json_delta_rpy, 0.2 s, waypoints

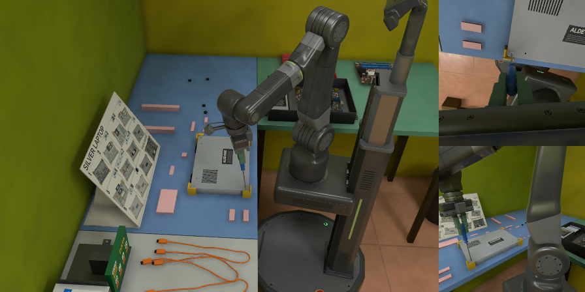R 281 235 173, -14 -6 -99, 42 -91 0, 13. Base. Camera 96 1314 1151, 18 -74 -65, -97 -24 0

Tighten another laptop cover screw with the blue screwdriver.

{"arm": {"position": {"x": -1.5, "y": 0.3, "z": -0.1}, "rotation": {"roll": -0.2, "pitch": -0.8, "yaw": -1.8}, "grip": 0.04}, "base": {"forward": -0.1, "left": 0.1, "turn_left": 0.0}}
